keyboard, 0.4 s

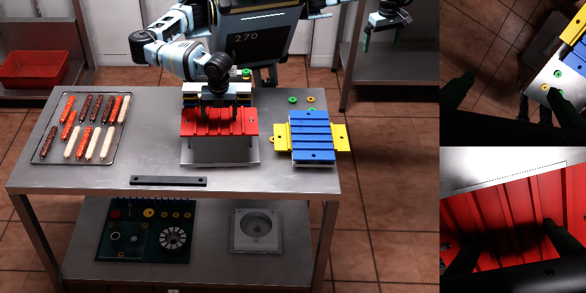R -35 1071 1275, -1 100 1, 100 1 0, 91. L 534 937 1486, 0 100 -1, -96 0 -29, 110. Base. Camera 1228, -2 69 73, 100 3 0

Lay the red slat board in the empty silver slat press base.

R> f69 w1 x21
